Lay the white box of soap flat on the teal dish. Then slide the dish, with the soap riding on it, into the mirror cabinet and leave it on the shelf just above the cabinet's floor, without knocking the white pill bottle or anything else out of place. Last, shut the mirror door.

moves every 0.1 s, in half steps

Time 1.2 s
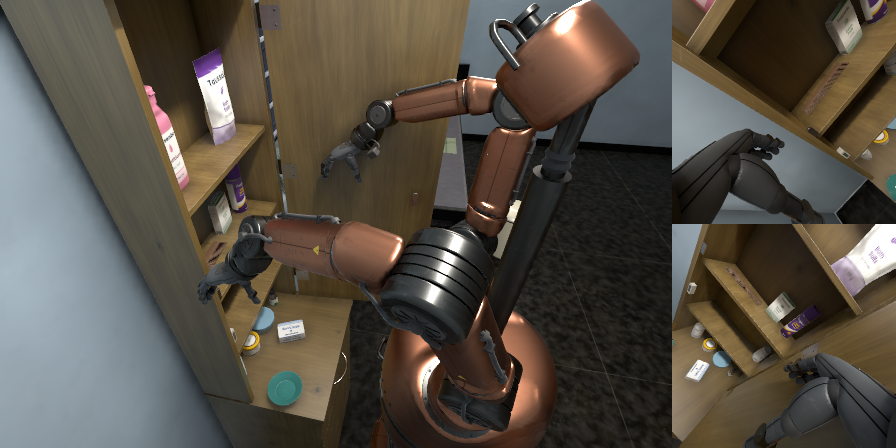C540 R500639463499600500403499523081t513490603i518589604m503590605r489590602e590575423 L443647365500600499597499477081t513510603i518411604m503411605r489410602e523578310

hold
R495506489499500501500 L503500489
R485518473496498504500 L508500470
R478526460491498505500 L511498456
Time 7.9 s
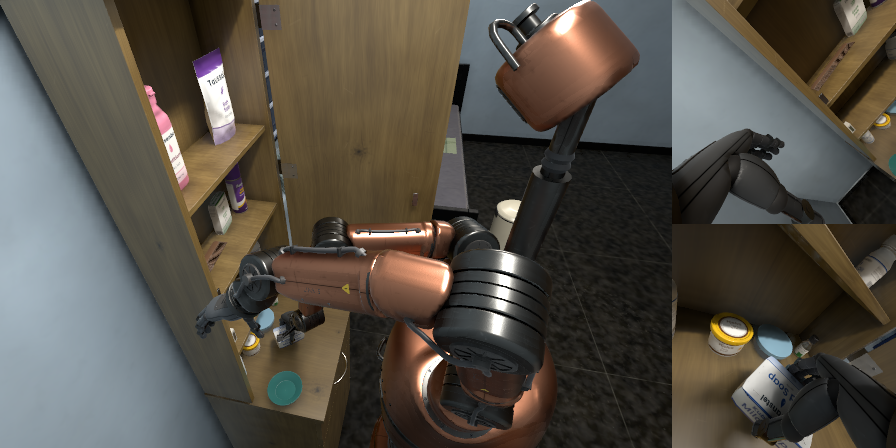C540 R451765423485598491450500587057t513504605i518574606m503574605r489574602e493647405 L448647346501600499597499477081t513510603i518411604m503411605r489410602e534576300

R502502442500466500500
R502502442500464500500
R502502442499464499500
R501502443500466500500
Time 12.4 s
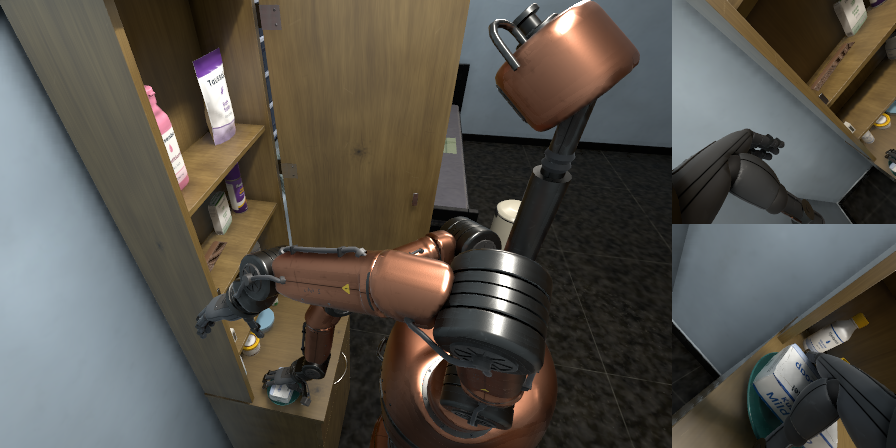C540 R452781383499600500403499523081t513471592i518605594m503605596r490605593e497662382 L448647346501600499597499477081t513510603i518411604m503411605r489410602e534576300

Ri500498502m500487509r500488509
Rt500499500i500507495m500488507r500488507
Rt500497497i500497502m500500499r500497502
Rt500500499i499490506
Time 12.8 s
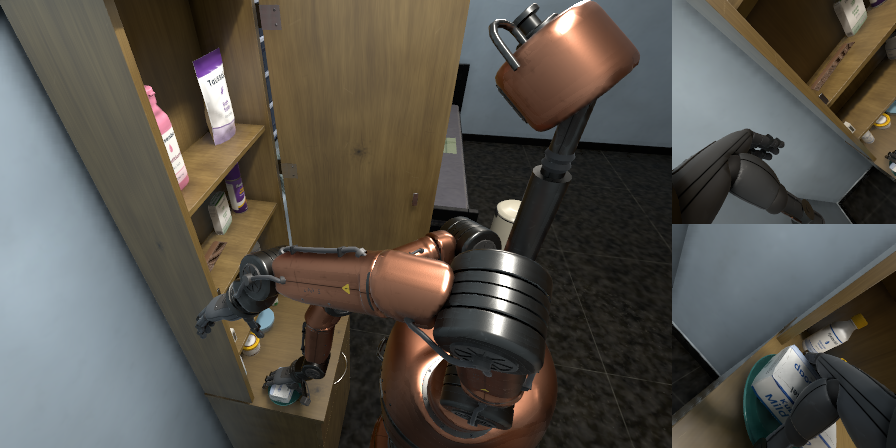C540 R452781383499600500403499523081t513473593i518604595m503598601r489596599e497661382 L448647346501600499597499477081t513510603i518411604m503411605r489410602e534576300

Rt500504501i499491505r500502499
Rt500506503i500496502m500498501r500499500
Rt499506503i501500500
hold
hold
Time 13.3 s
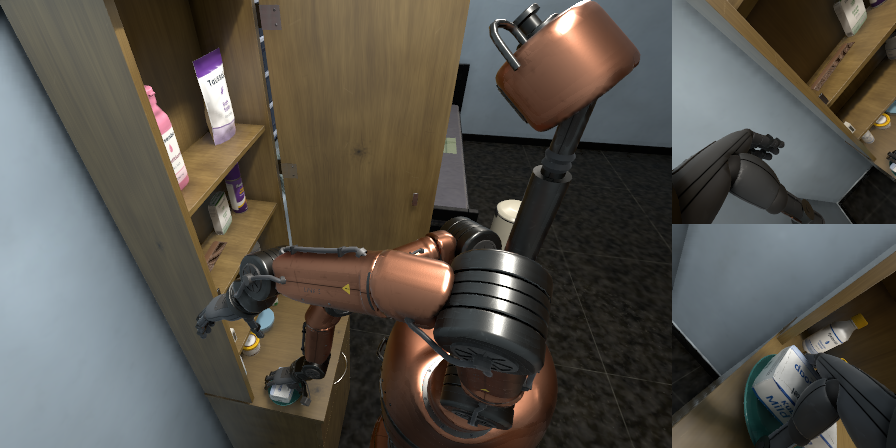C540 R452781383499600500403499523081t513475594i518601597m503598600r489597598e497661381 L448647346500600499597499477081t513510603i518411604m503411605r489410602e534576300

R500502500500498500500
R500500500t499505503i499499501r501500500
hold
R500498500
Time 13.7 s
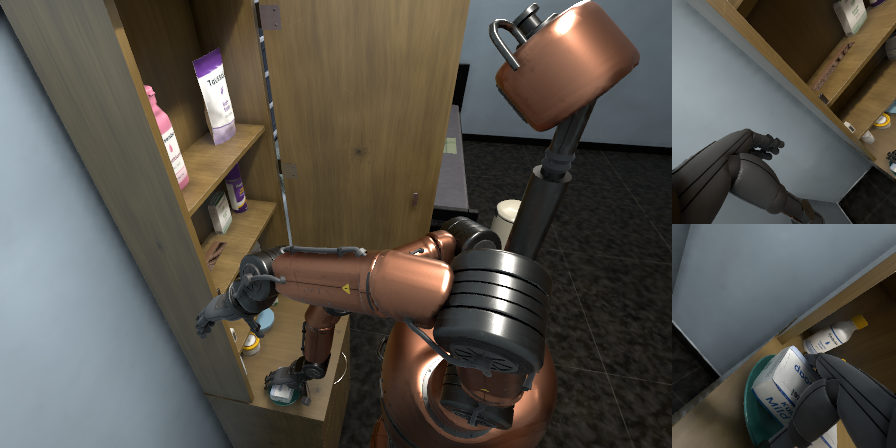C540 R452781383499600500403499523081t512479597i518601597m503598600r490597598e497661382 L448647346501600499597499477081t513510603i518411604m503411605r489410602e534576300

hold
R500498500m500497501r500499501
R500496500
Rt500505503i500495503m500492503r500497501
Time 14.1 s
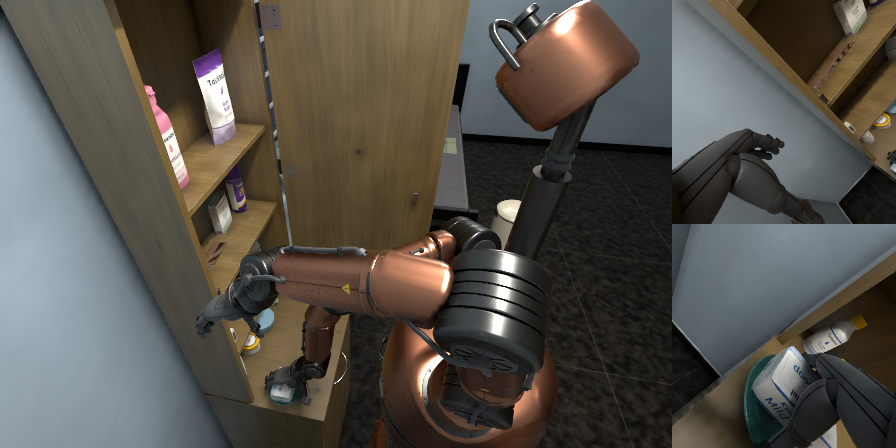C540 R452780383499600500403499523081t513480597i517601597m503598600r490597599e497661382 L448647346501600499597499477081t513510603i518411604m503411605r489410602e534576300

R500496500t500507503i500494503r500496501
R500496500t500508504m500492503
R500496500t499510504i500495502m500492502r500498501
R500496500t499511504
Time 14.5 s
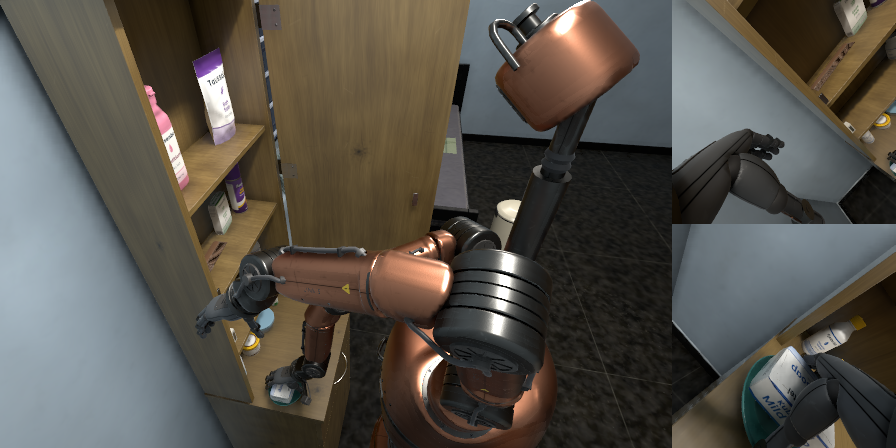C540 R452780383499600500403499523081t513481598i518598599m503597602r489595599e497660382 L448647346501600499597499477081t513510603i518411604m503411605r489410602e534576300

R500496500t498512504m500491502
R500496500t498512504i500495502r501497501
R500494500
hold
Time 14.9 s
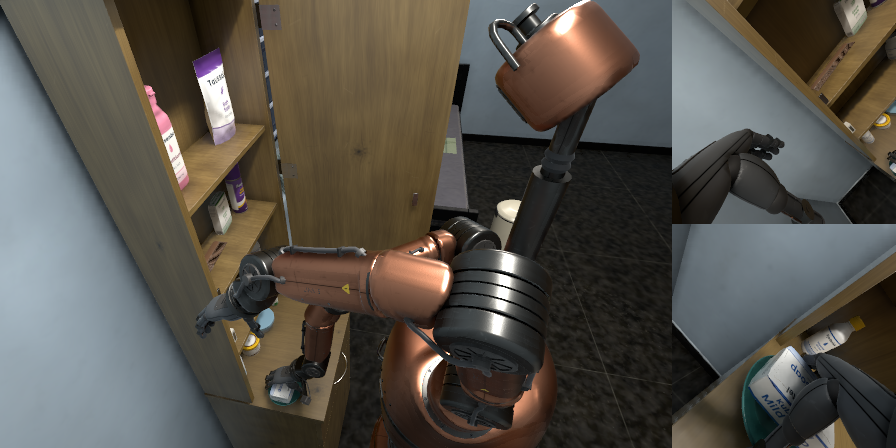C540 R452779383499600500403499523081t513482599i518598599m503597602r489595599e497660382 L448647346501600499597499477081t513510603i518411604m503411605r489410602e534576300

R500494500
R501494501
R500490500
R500486500i500495503m500489503r501496501
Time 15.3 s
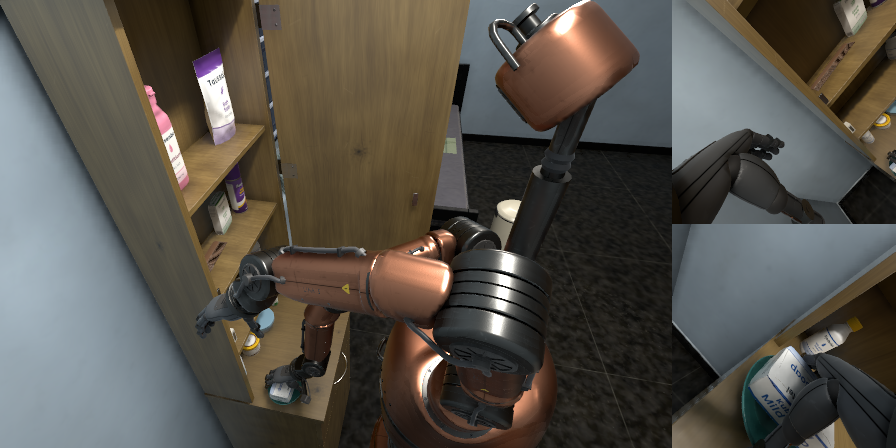C540 R452778383499600500403499523081t513482599i518598599m503597602r489595599e497659382 L448647346501600499597499477081t513510603i518411604m503411605r489410602e534576300

R501480499
R503472500
R504456507
R507444513
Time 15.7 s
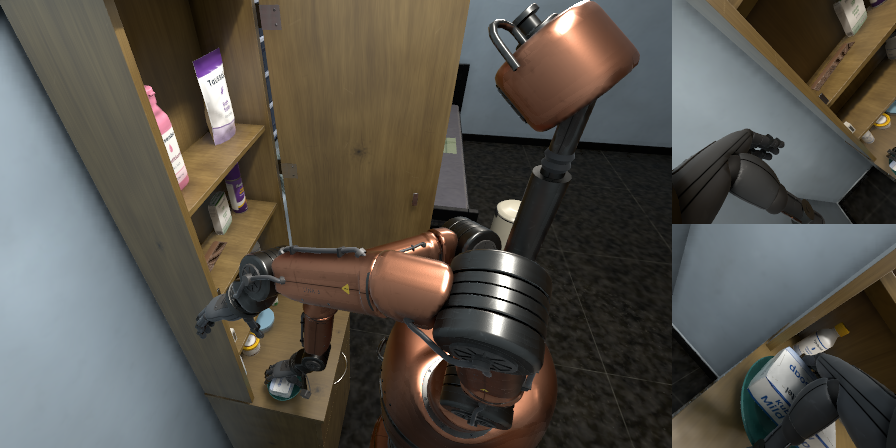C540 R453770384499600500403499523081t513482599i518598599m503597603r489595599e496652382 L447647346501600499597499477081t513510603i518411604m503411605r489410602e534576300

R508436520
R509434527
R508432537t497510504
R506430544
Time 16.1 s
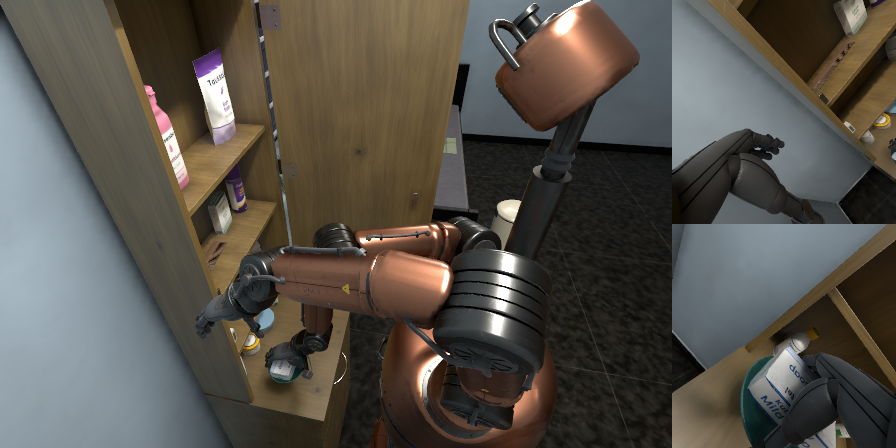C540 R454756391499600500403499523081t512481599i518598600m503596603r490595599e496638387 L448647346501600499597499477081t513510603i518411604m503411605r489410602e534576300

R505428551
R505428554
R503428555
R503428555
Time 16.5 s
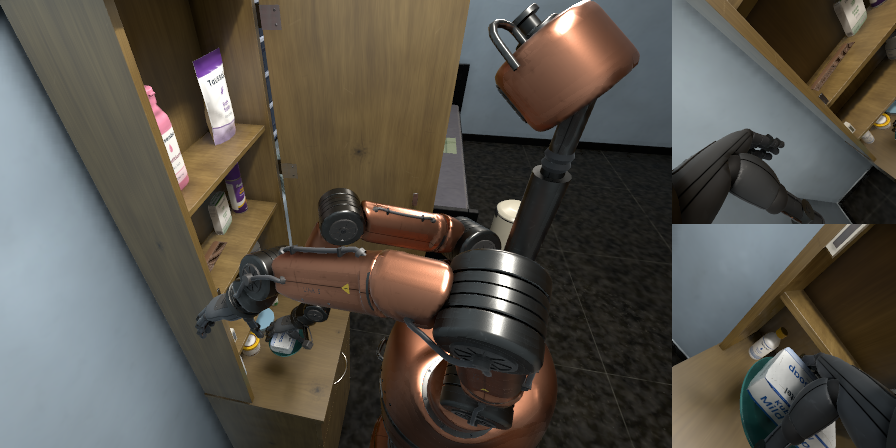C540 R455740403499600501403499522081t512480598i518597600m503596603r490594599e499623398 L448647346501600499597499477081t513510603i518411604m503411605r489410602e534576300

R505428557t500513504
R506428555
R505434551
R503444544
